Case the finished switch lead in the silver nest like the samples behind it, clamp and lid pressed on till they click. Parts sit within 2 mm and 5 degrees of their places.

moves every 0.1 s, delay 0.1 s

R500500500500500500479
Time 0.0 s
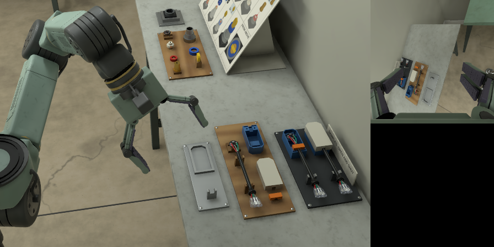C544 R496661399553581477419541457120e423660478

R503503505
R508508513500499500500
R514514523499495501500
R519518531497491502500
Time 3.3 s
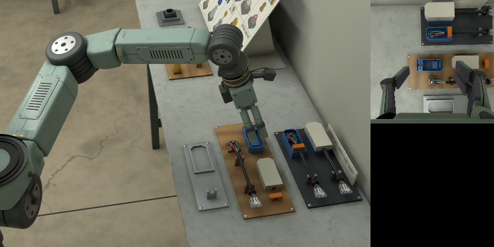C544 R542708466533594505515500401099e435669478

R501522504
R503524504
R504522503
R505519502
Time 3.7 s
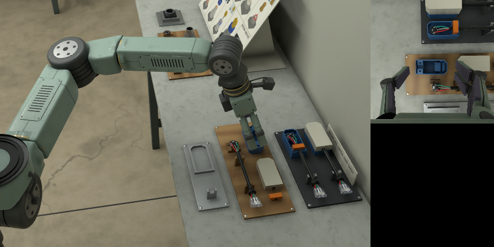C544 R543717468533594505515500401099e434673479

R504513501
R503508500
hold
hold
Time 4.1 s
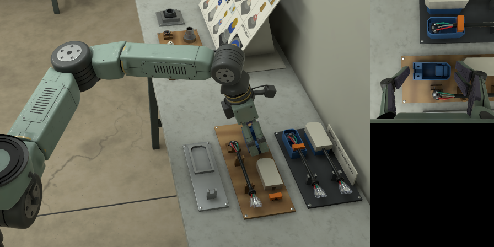C544 R545722468533594505515500401099e436676479

R500500500
hold
R500500500501500500476
hold
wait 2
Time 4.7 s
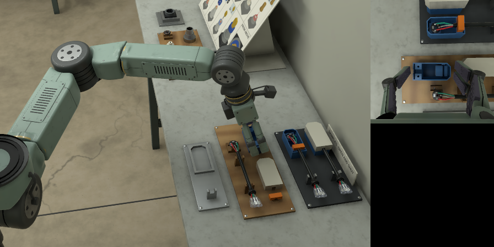C544 R545722468533594506515501401093e436676479

hold
hold
hold
hold
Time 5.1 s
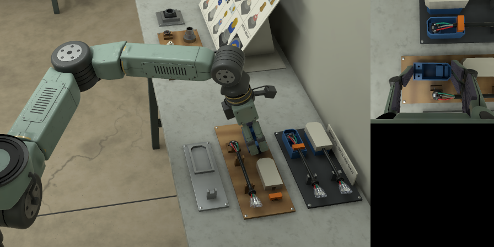C544 R545722468533594506515501401082e436676479

R500498500
R500489500
R499479500500502500500
R495473498500511500500
R492473496500521500500
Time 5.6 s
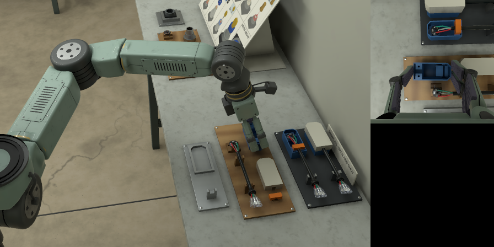C544 R544718468533594505514501401081e436674479

R489479495501529501500
R487489494501532502500
R487495493501534502500
R487497494501534501500
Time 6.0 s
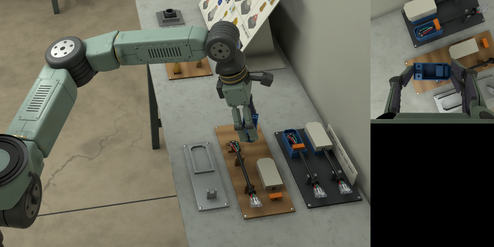C544 R540709466532595494476502403081e433673479

R488499494501534501500
R489500495501534501500
R490501494502535502500
R490500495502535502500
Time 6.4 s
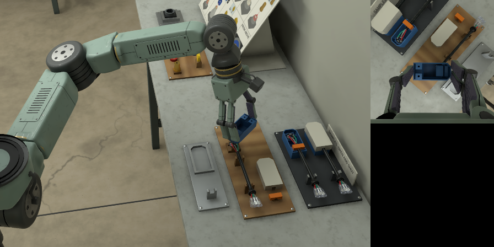C544 R535709464524595481432502427081e434677480

R489500495501535501500
R489500495501534501500
R489501495502535502500e508490496
R490501496502534502500e505478495
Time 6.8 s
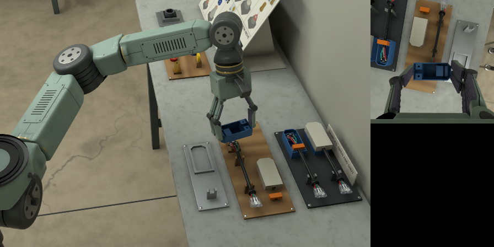C544 R530709462511596474405502470081e438678479

R490500496501534501500e505474494
R490499496501534501500e504479494
R489500496502534501500e506478493
R489500496502535502500e507483493
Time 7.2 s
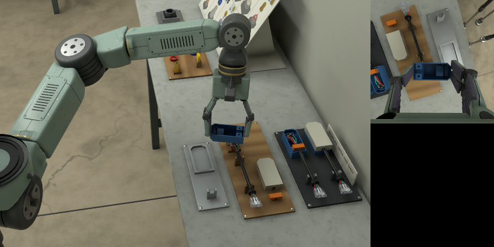C544 R526709460495597475402501519081e440669477

R489500496501535502500e505487494
R489501496501535501500e504487495
R488501496501533501500e502491497
R487501495501534501500
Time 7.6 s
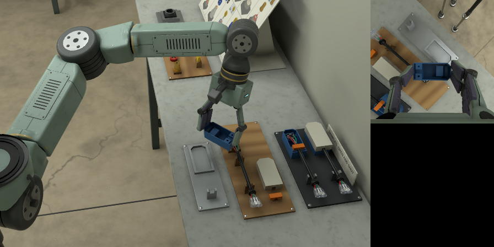C544 R521709458482597483424498565081e442662474

R485502494501534502500
R484505494502533502500
R484512494501527501500
R485520494500520501500e490501503
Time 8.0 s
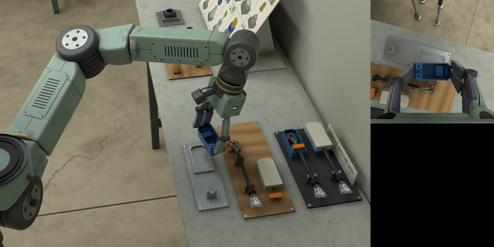C544 R515710456475597496464495593081e442662474

R491520496500510500500e492496501
R497515498e497494499
R500508500
hold
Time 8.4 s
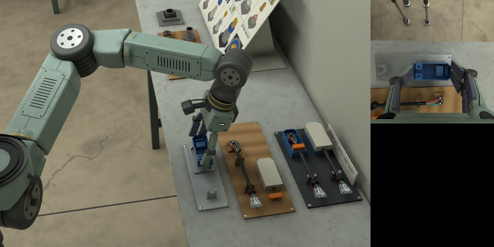C544 R511718454474597501483494598081e439662475

hold
hold
R500500500
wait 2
R500501500
R500503501
R500505501
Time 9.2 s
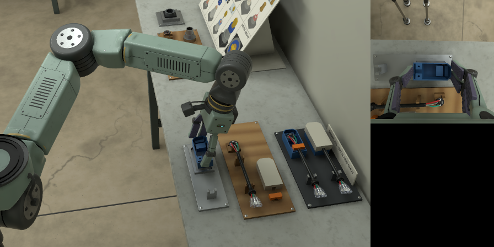C544 R511719454474597501482494598081e439662475

R500505500
R499503499
R499501498
R499502498
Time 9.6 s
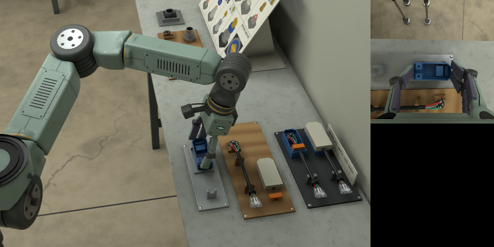C544 R511720454475597501482494598081e438662475

R499502499499500501500
R500502499498500502500
R500503500498500503500
R501504500497500504500
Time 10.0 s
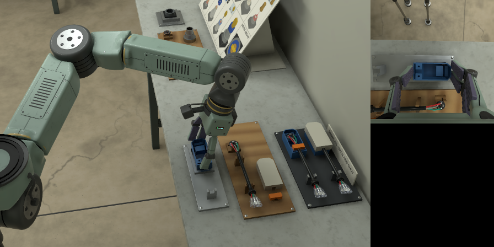C544 R510721454474597499482496598081e438663476

R501505501497500504500
R501506501497500504500
R501507501499500504500
R501507501500500503500
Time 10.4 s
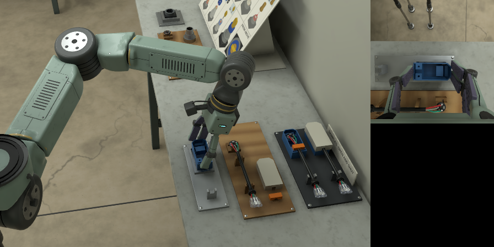C544 R511721454470595494482500598082e441665475

R500500500500500499504
hold
R500500500
hold
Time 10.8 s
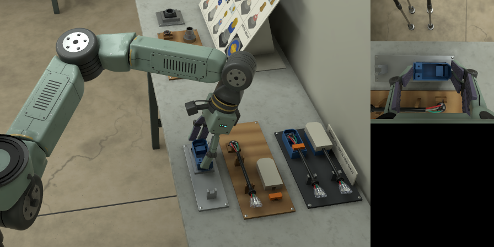C544 R511721454469595494482500598082e441665475

hold
hold
R499496500503500499500
R498493500506500498500
R498493500
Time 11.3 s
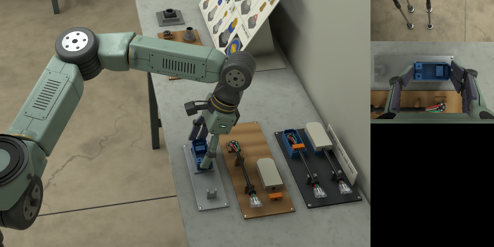C544 R510720454470595497482498598082e441664475

hold
hold
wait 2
R500501500
R501504500
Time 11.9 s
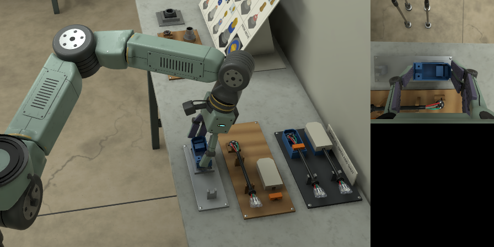C544 R510719454471596499482495598082e440662475

R500505500
R500505500
R500503500
R499502499
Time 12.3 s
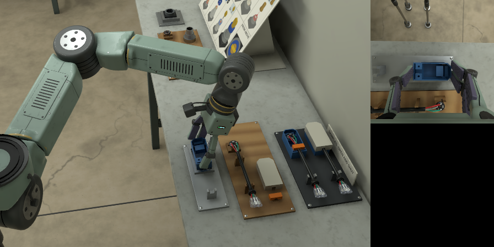C544 R510721454471596499482495598082e440663475

R499501498
R499500498500500501500
R500500499499500502500
R500502500497500503500
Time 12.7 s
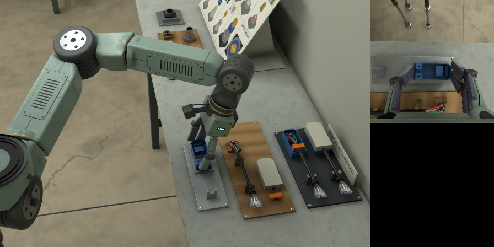C544 R510721454470596499482495598082e440663475

R501503500496500504500
R501503500496500504500
R501503501497500503500
R501503501498500502500
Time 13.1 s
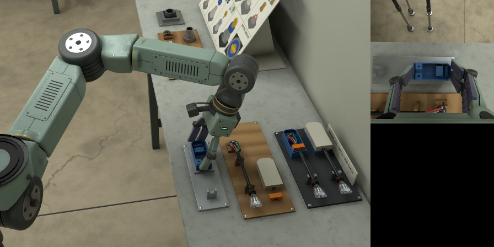C544 R510722454465594494482499598082e443665475

hold
R500501500
R500501500500500500500
hold
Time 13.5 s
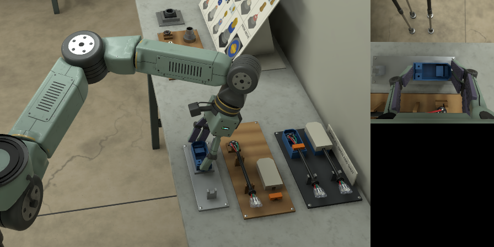C544 R510723454464593493482500598082e444666475

hold
R500501500500500500511
hold
hold
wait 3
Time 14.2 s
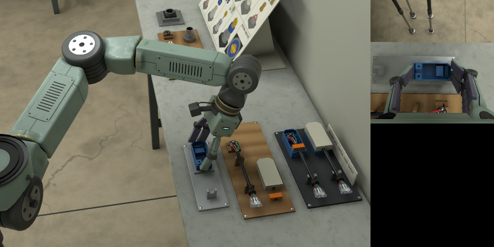C544 R510723454463593493482500598082e444666475

hold
hold
R500494500
R500485500
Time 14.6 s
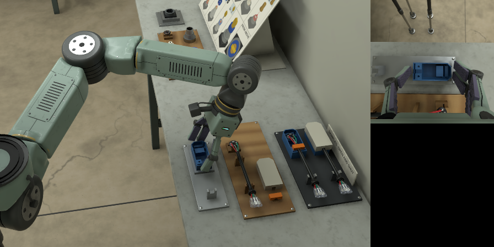C544 R510723454463593493482500598093e444666475

R502476498500494498500
R506473495501484494500
R510476492503474490500
R512485489504468487500e478484501
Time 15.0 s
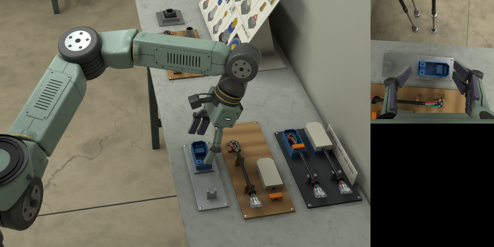C544 R512714453468594490471501596093e442662474

R514492489504465485500e474486502
R514496489503464485500e473490503
R513499490503464485500e475504507
R513500490503464485500e477504506
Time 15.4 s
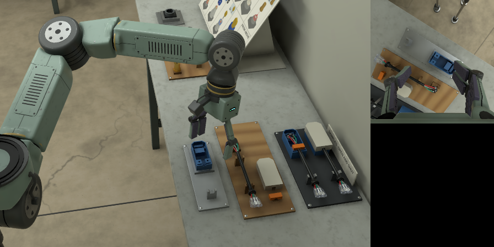C544 R517710449494599486430506571093e432656475

R513500490503464485500e481506505
R513499490503464486500e486502503
R514500489503464486500e494504502
R516500488504464485500e501500500
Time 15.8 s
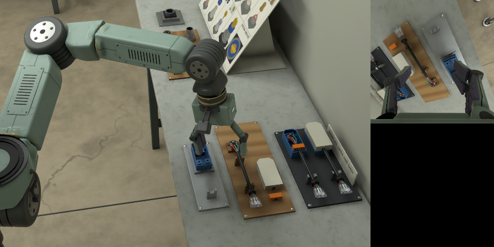C544 R523710444521598495406521527093e425658477

R516500486503469487500e510498498
R515500486502479491500e517502498
R511501491501489496500e516507500
R505501496500495498500
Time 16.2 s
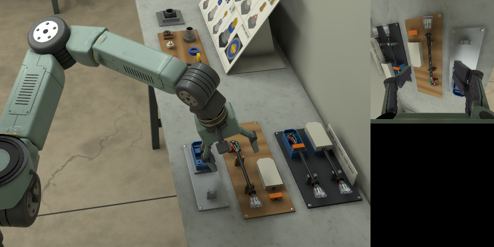C544 R529709439537592512408538487093e429658476

R501500499
hold
R500500500
R501502500500501500460
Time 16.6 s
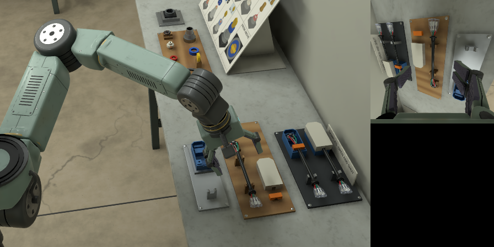C544 R531710438538592514410540483093e431660476

R502505501500501500460
R503509502500500501460
R505512502500500501460
R506513502500500500460
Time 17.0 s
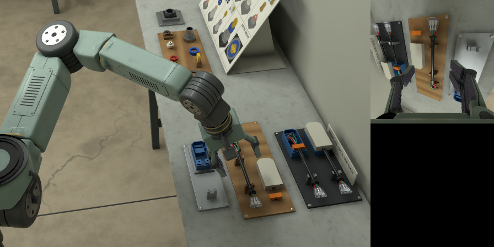C544 R532712438537592514409539484075e431661477

R506514502500500499460
R505514502500500500463
R505512501500500500500
R504510501
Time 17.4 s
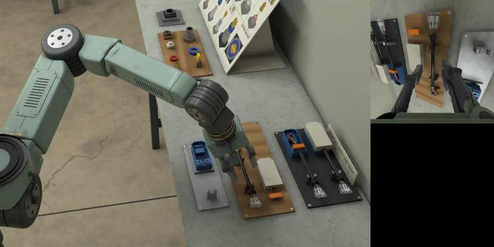C544 R534718439537592514409539484039e433663477

R503508501
R502506502
R502504501
R501502500
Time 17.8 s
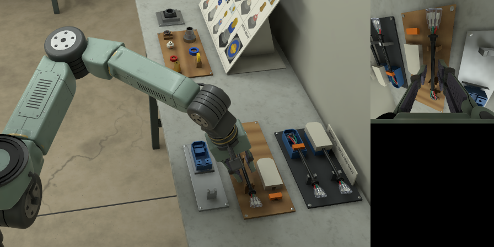C544 R535721439537592514410539484025e435665477

hold
R500500500
hold
hold
R500500500500500500475
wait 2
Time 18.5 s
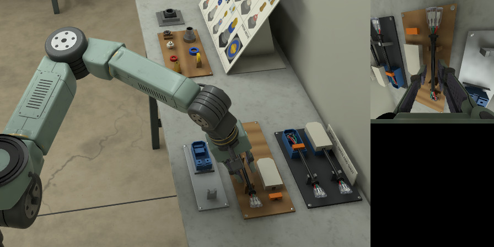C544 R536722439537592514410539484024e435665477

hold
hold
hold
hold
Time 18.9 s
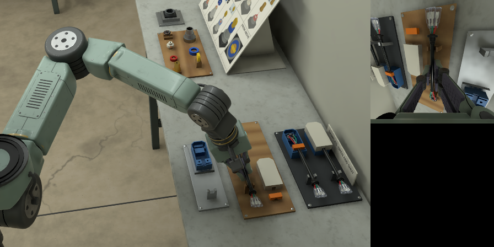C544 R535722439537592514409539484007e435665477

hold
R500496500
R500487500
R494480499
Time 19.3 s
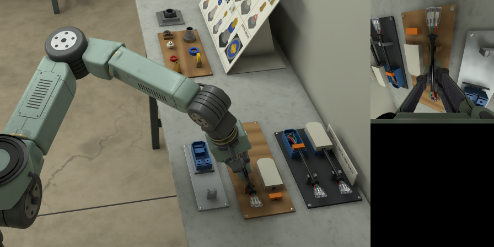C544 R535721439538592514410539484007e435665477

R482477497
R470482494
R461492492
R460501492
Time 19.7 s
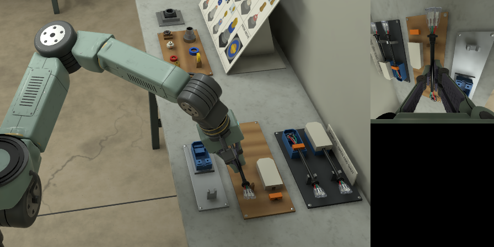C544 R529713438538592514410540484007e429661477

R464507494
R476511495
R489512497
R497510499
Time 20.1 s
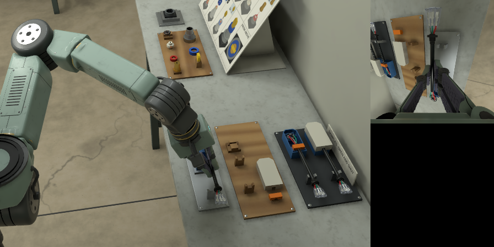C544 R514715435538591514410540484007e417661478

hold
hold
hold
hold
hold
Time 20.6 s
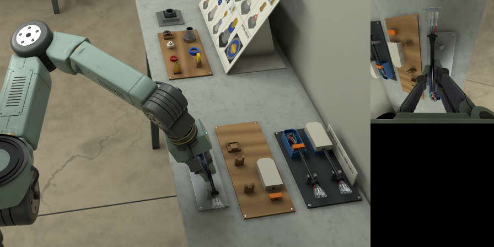C544 R513717435537592514410539484007e416662479

R500501500500500499500
R499504500500500497500
R498506500500500495500
R498505500501500495500
R499502501
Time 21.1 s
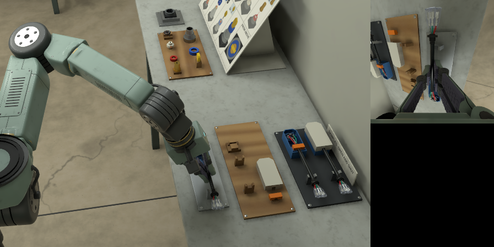C544 R513719435541590514411543484007e414664479

R500501501
R501501500
R500502499
R500502499
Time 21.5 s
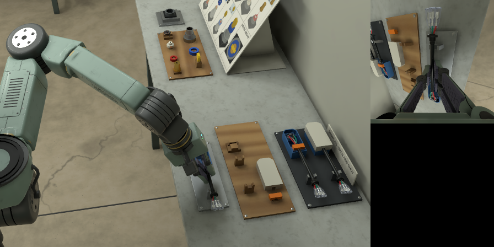C544 R513719435543589514412545484007e413664479

R500503500
R500504500
R500504500
R500504500
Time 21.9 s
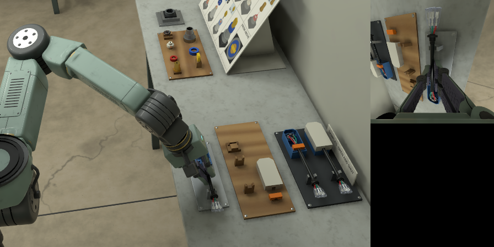C544 R513721435543589515412545484007e413665480

R500504500
hold
hold
R500501500500500500518
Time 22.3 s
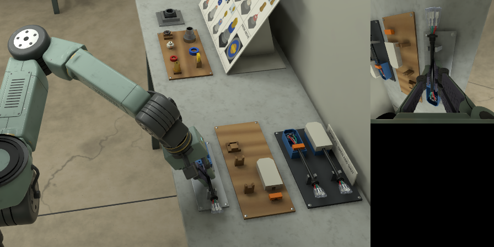C544 R513722435543589514412545484007e413666480

hold
hold
hold
hold
